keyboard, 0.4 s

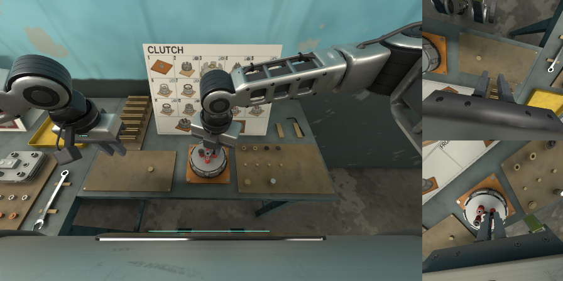R 11 395 221, 0 100 0, 94 0 -35, 8. L -250 355 195, 0 100 0, -100 0 1, 22. Base. Head 0 57. Camera 489, 0 84 54, 100 0 0

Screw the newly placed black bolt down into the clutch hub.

R> e51 x8
